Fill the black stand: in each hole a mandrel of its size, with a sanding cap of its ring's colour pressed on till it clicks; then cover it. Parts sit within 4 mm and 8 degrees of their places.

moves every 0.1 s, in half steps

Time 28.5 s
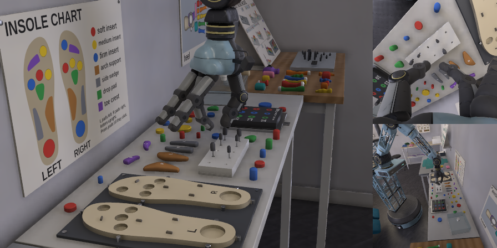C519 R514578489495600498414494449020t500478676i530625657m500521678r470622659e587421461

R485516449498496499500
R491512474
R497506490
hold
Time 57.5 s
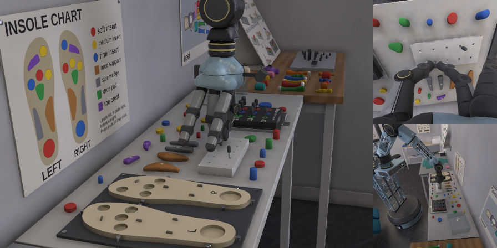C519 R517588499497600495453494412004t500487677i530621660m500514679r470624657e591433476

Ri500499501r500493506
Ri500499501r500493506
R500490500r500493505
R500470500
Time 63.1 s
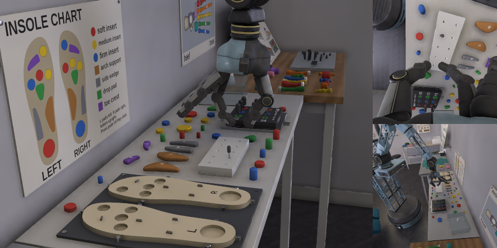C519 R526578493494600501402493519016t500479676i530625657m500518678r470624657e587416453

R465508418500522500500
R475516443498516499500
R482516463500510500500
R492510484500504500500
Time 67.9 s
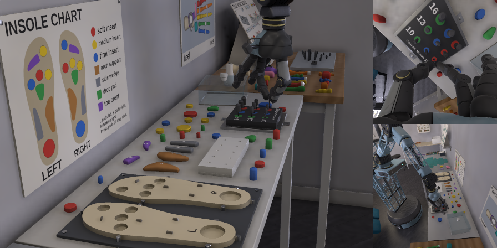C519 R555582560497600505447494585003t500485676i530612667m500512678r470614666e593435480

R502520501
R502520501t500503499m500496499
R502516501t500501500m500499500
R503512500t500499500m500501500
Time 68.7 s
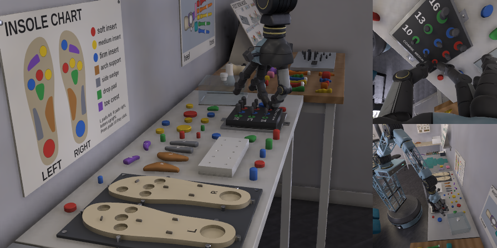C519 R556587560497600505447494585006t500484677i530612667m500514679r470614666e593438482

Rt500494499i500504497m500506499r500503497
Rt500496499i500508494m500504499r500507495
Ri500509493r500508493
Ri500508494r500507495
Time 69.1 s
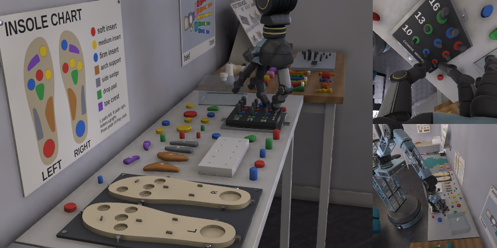C519 R556587560497600505447494585015t500479676i530619662m500518678r470620661e593438482

R500498500i500505496r500504496
R500480500r500503498
R500460500i500501499
R500444497i500503497
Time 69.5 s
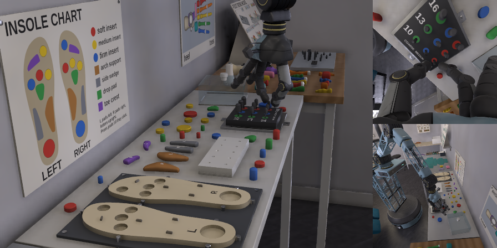C519 R556583560497600505447494585016t500479676i530622660m500518678r470625657e594436480

R499446492t500498500m500502500
R493462468t500495500m500505500
R489484436
R483500407t500497500
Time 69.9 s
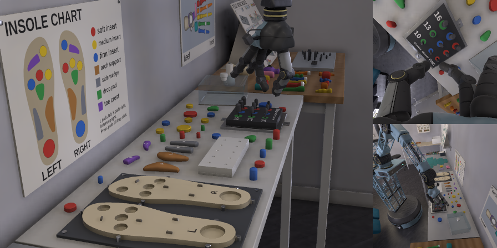C519 R555576554497600505447494585023t500476676i530622659m500522678r470625657e594428474

R479506392
R478512383
R478514383
R481520383
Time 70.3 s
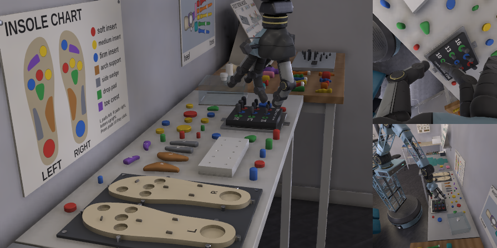C519 R550578531497600506447493585025t500475676i530622659m500523678r470625657e591421464

R481522386
R481524393
R483526404497500500500
R488528427
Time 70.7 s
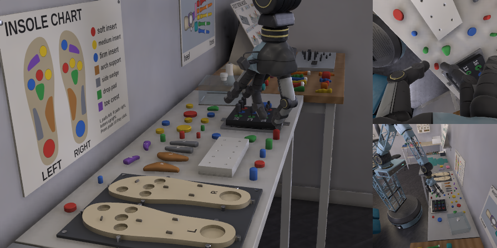C519 R547583510497600506448494585025t500475676i530622659m500523678r470625657e586417455

R492528453
R496518478498500499500
hold
hold
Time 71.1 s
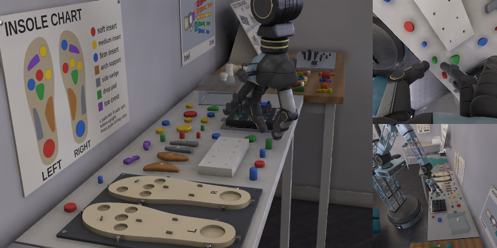C519 R546587503497600505448495585025t500475676i530622659m500523678r470625657e583418453

hold
hold
R499512502
R499524502t500501500i500502498m500499500
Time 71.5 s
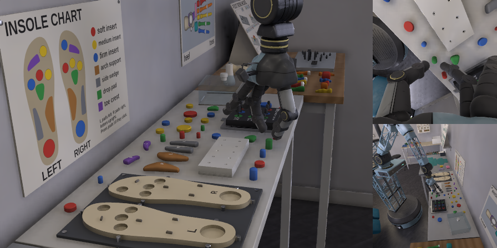C519 R546587503497600505448495585025t500475676i530622659m500523678r470625657e583419454

R499532502t500505500m500496500
R500528500
R501522498t500505500i500503497m500495500
R501514498t500505500m500495500
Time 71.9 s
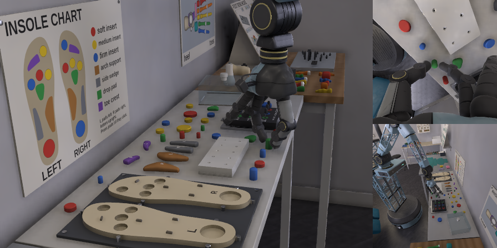C519 R545592504497600504448495585018t500479676i530621660m500520678r470625657e581423456

R500506500t500505500m500495500
Rt500500501m500499500
Rt500501499i500502498m500496498r500498501
Ri500500499r500496503
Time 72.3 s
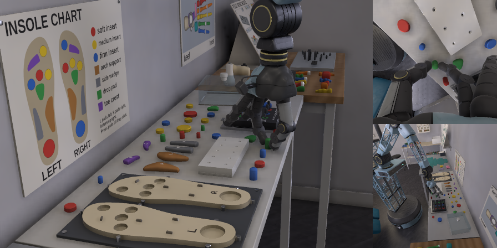C519 R545594504497600504448495585013t500481676i530620661m500517678r470624658e580423457

Rt500504499i500499500m500495499r500494505
R500490503r500494505
R498470506i500502498r500494505
R493450527t500503499r500495504
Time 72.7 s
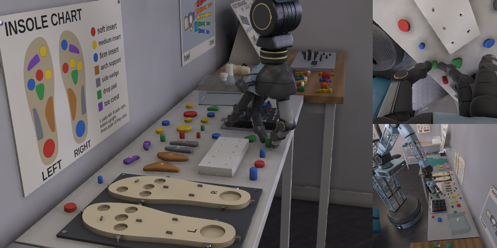C519 R545591504497600504448495585012t500482676i530614666m500517679r470617663e581422456

R485438556
R477442584
R472450601
R469462608
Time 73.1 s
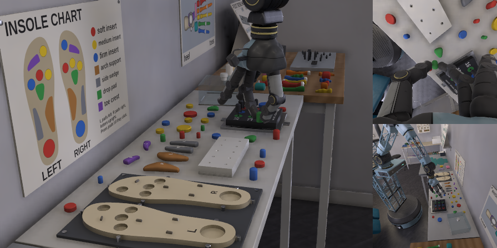C519 R541580519497600504447495585012t500482676i530613666m500517679r470614666e585420458

R467472612
R469482608
R471488602502500501500
R478498582
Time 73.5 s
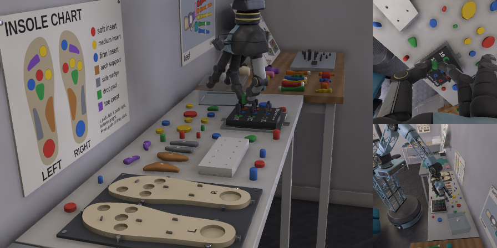C519 R535575540497600504447495585012t500482676i530613666m500517679r470614666e584429467

R484510557
R491514530
R495508514
hold
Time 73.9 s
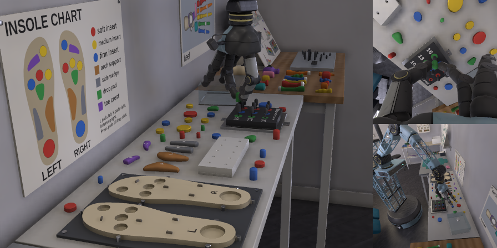C519 R533577549497600504447495585012t500482676i530613666m500517679r470614666e583434471

hold
R501500498502500501500
hold
hold
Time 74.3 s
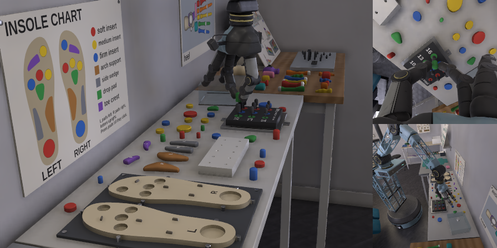C519 R533577549497600505447494585012t500482676i530613666m500517679r470614666e583434471

R497502498
R497508498
R497512498
R500516500
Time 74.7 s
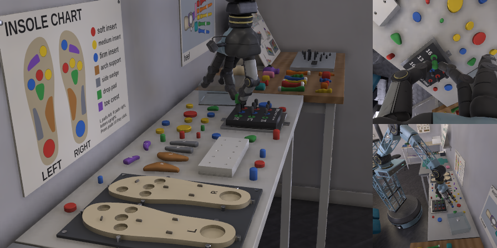C519 R532578548497600505447494585012t500482676i530613666m500517679r470614666e582435471

R500520500
R500522500t500502499i500504497m500496498r500499500
R500522500t500501500i500501499m500499500r500499500
R503516500t500499500i500501500m500501500r500501500
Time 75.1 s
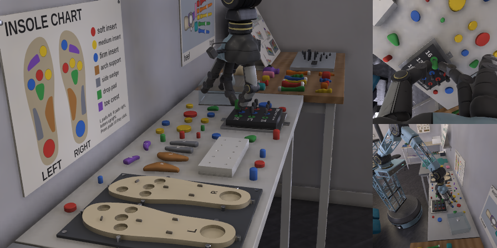C519 R532582548497600505447494585013t500482676i530614666m500517678r470612666e581437472

R503510500
Rt500499500i500501499m500501500
R500500500t500499500m500501500
Rt500497500m500503500
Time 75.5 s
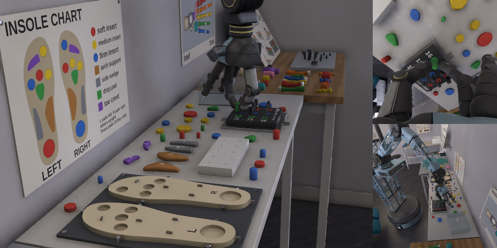C519 R532584548497600505447494585015t500480676i530613666m500519679r470614666e581438473

Rt500496500m500503500
Ri500505496r500505496
Ri500508494m500500499
R500488500i500509493r500505496
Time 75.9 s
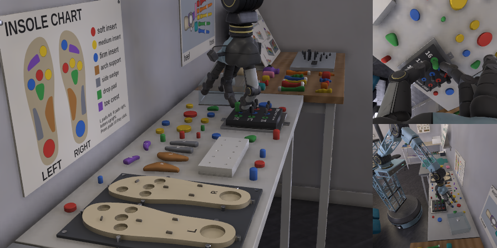C519 R532584548497600505447494585021t500477676i530618663m500521679r470616664e581438473

R500470500i500506495r500505496
R500458493i500503497r500505496
R500462480i500502498r500505496
R499476457t500498499m500502500r500504496
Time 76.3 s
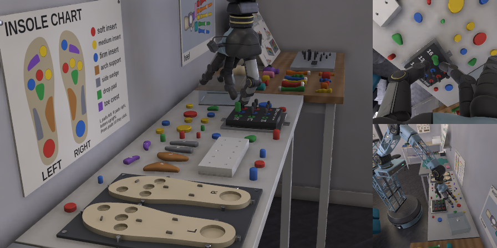C519 R532577547496600505448494585021t500477676i530622660m500521678r470622660e583433470

R498488427i500504496r500503497
R500498401
R498502386t500499500
R498506383
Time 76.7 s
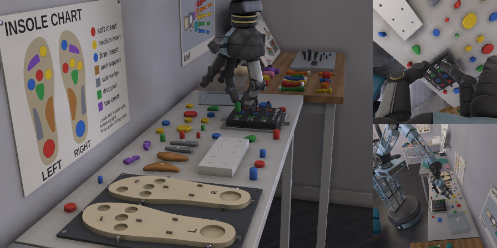C519 R532576529496600506448493585024t500475675i530622660m500523678r470624657e582425460

R498506383i500505496
R498508383
R498510386498500499500i500502498
R498512386
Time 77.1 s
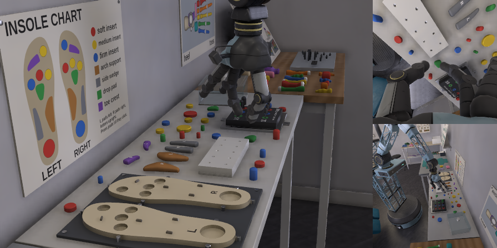C519 R532578505496600506448493585025t500475676i530625656m500523678r470624657e580418449

R498512386
R498514383498500499500
R500516384
R498520390
